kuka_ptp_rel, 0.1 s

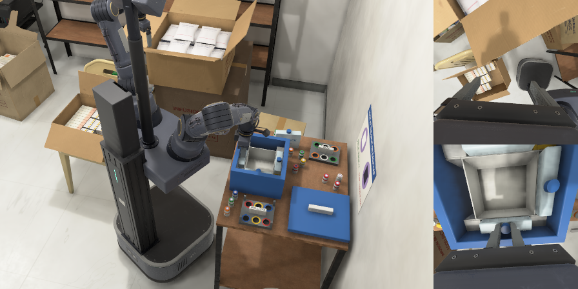R joints -54 -25 -75 139 -56 55 72, 221 -346 128, -1 0 -100, -84 -55 0, 21. L joints 28 -2 -4 98 -18 74 -29, 311 455 292, 0 0 -100, 0 -100 0, 110. Torso joints 512. Base. Camera -754 -1111 1436, 51 48 -72, 71 -71 2

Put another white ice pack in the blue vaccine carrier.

R: GRIP(36.3)
